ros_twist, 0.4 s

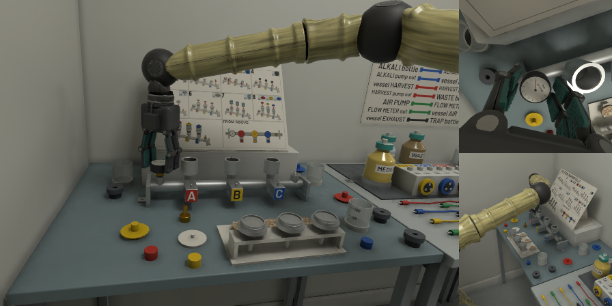R 894 47 107, 0 -1 -100, -80 -59 0, 56. Camera 215 298 362, 79 -54 -29, -54 -84 8

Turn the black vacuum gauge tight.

twist: {linear: {x: -0.002, y: 0.001, z: 0.001}, angular: {x: 0.00, y: 0.00, z: 0.00}}
gripper: {position: 0.042}
